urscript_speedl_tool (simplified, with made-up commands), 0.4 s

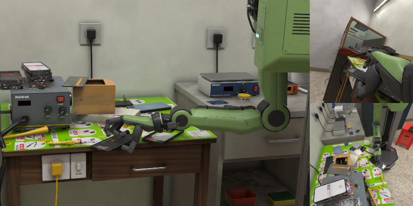R -109 522 1498, -62 75 -21, -78 -58 22, 29, tips 16 16 107, 16 77 108, 6 44 75, -10 40 66. Camera 527, 1 25 97, 100 -3 0

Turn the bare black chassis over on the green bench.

speedl(in_tool([-0.008, 0.025, -0.006, 0.08, -0.01, 0.02]), a=5)
rq_move(188)
set_thumb([0.000, 0.007, 0.000])
set_index([0.000, -0.007, 0.001])
set_middle([0.000, 0.000, 0.000])
set_ring([0.000, 0.000, 0.000])
